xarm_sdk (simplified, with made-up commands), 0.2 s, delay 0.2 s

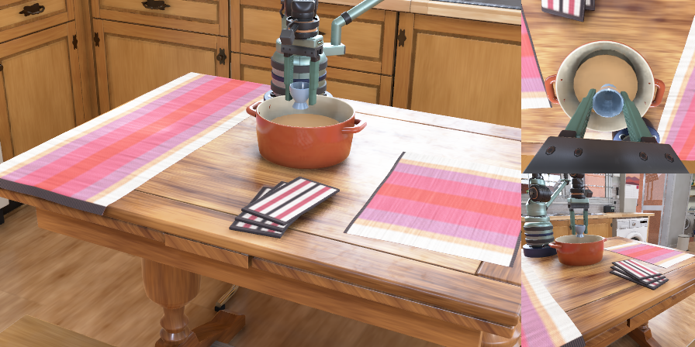R 246 -85 894, 0 0 -100, -74 -67 0, 46. Camera 1793 -658 1458, -87 27 -41, 30 96 0
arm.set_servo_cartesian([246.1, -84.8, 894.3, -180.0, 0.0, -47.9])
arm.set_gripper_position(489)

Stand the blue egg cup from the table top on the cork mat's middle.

arm.set_servo_cartesian([242.8, -75.3, 880.5, -180.0, 0.0, -46.2])
arm.set_gripper_position(422)
